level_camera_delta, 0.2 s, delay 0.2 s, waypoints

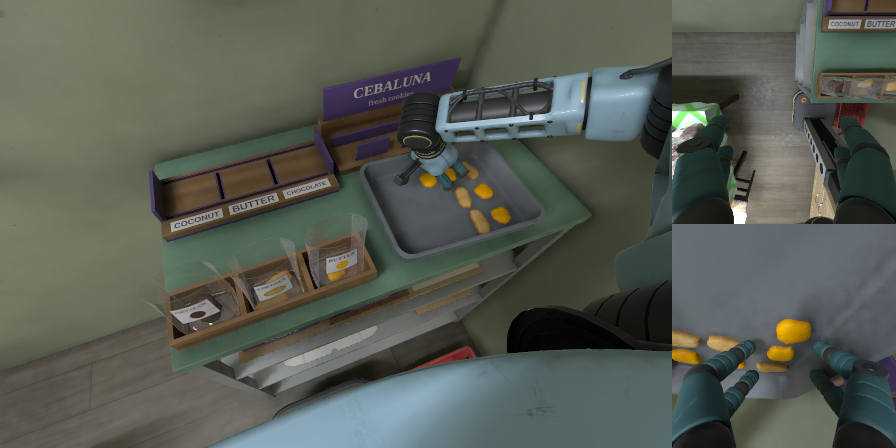R 230 515 470, 43 85 31, -58 0 81, 57, tips 18 -37 131, 19 36 131, -19 37 131, -19 -37 131. L -394 196 81, 0 100 0, 94 0 34, 112, tips 19 66 131, 19 -66 131, -19 -66 131, -19 66 131. Base. Head -20 57. Camera 1416, 0 84 54, 100 0 0

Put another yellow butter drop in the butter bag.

R500510500500499501498t500503500i500498500m500497500r500503500 L499500499 B501500501
